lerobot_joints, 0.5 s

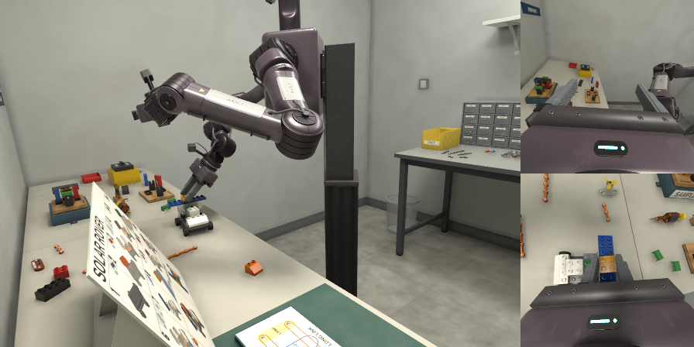R joints 61 -6 -101 89 -47 -65 -70, 391 212 904, 60 30 -74, 66 -71 25, 31. L joints -34 46 48 125 -53 38 -118, 415 276 1189, 55 -83 -7, -81 -56 16, 110. Torso joints 807. Base. Camera -128 1164 1233, 25 -94 -25, -97 -25 -6
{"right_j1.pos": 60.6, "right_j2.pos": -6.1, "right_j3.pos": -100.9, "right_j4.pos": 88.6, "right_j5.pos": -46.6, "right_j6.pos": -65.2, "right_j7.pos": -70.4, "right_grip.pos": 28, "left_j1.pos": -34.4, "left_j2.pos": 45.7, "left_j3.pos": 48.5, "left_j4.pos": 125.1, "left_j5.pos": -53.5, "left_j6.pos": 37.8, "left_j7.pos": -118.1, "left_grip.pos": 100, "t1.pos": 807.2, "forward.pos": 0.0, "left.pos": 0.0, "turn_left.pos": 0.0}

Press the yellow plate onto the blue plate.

{"right_j1.pos": 63.0, "right_j2.pos": 2.2, "right_j3.pos": -101.6, "right_j4.pos": 93.2, "right_j5.pos": -36.2, "right_j6.pos": -50.9, "right_j7.pos": -70.8, "right_grip.pos": 0, "left_j1.pos": -34.5, "left_j2.pos": 45.7, "left_j3.pos": 48.6, "left_j4.pos": 125.0, "left_j5.pos": -53.6, "left_j6.pos": 38.0, "left_j7.pos": -118.2, "left_grip.pos": 100, "t1.pos": 807.0, "forward.pos": -0.1, "left.pos": 0.3, "turn_left.pos": 0.0}
